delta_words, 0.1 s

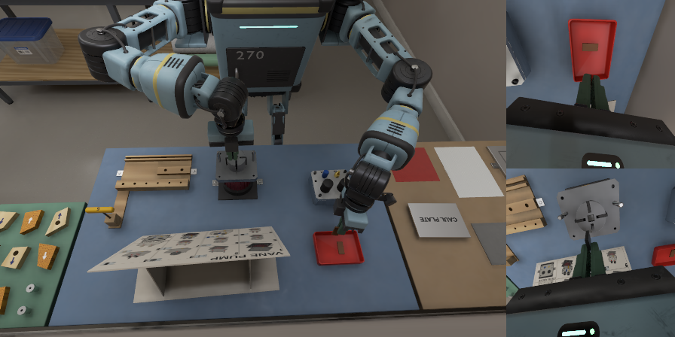R -46 592 404, -1 100 -1, 100 1 8, 4. L 266 700 229, -3 97 -23, -16 -23 -96, 4. Base. Camera 1643, 2 85 52, 100 -2 0

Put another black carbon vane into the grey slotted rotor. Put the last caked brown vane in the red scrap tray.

R right 8 down 17 near 5 cw 2 close 4 L right 21 down 28 near 14 tipnear 5 ccw 5 close 4 B500500500
